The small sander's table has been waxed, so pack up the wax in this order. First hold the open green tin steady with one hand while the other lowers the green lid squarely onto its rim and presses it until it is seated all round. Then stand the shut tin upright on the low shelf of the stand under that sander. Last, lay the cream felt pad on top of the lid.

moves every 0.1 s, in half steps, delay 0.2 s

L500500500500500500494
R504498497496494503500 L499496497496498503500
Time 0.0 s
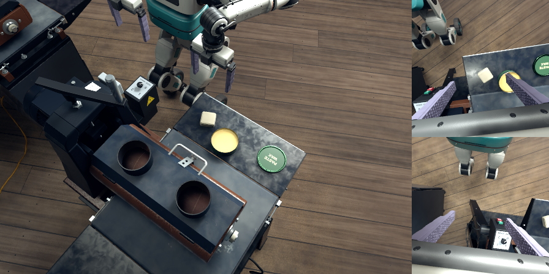C563 R429713468500600500582500443128e380659523 L504719415500600500582500443128e562664462

R510496494490488506500 L497488492490492506486
R518492491484480510500 L496480487483488512500
R523490489480476512500 L495476484478486513477
R524488488478474512500 L494478481478484513500
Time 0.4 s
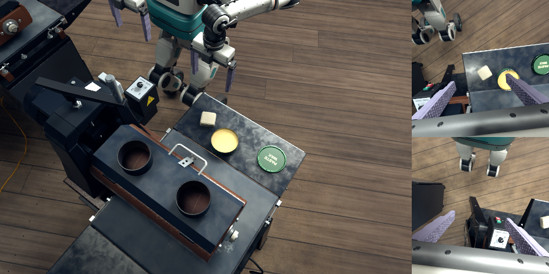C563 R430713467497600495585500448128e380659523 L504718414497600495584500446128e563665463

R525488486478474509500 L494480481478484513468
R525490486476474508500 L495486479476484512500
R527490487477474506500 L497492480475484510492
R527488487477474506500 L498502481475484510500
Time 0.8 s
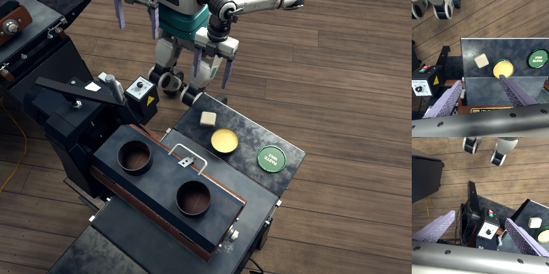C563 R436710464491597477594500466128e383655525 L502713410488596476590500457096e569669466

R525490486478474504500 L497514483476484508496
R529490488476472503500 L498522486480486508500
R529490488475474501500 L498524490487492504500
R529490488475474501500 L498518495492496503500
